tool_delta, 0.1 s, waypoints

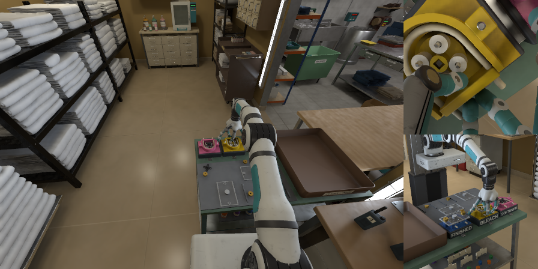R 201 755 746, -4 99 -10, 2 10 100, 15, tips 0 -19 147, 90 -29 144, 8 10 147, -9 12 146, -100 -33 140. Base. Camera 1673, 0 70 72, 100 0 0

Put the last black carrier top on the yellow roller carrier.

R500500499499500500506t500500499i513496493m504505500r498503500l494498495 B500500500
